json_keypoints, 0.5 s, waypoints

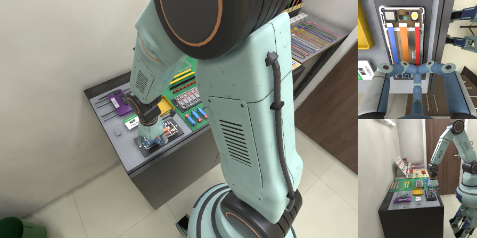R 347 66 35, 0 0 -100, -87 50 0, 1, tips 0 -9 133, 8 4 133, -7 4 134. Camera 29 169 643, 47 -33 -82, -57 -82 0
{"arm": {"points": [346.4, 65.6, 155.3, 355.7, 60.3, 35.3, 337.6, 70.8, 35.2], "thumb": [0.0, -8.5, 132.8], "index": [7.7, 4.1, 132.9], "middle": [-6.8, 4.2, 133.5]}}

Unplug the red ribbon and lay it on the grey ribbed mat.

{"arm": {"points": [350.6, 78.6, 165.0, 359.1, 72.8, 45.0, 342.7, 84.3, 45.0], "thumb": [0.0, -0.2, 127.0], "index": [-3.7, -2.4, 124.0], "middle": [6.1, -2.8, 123.3]}}
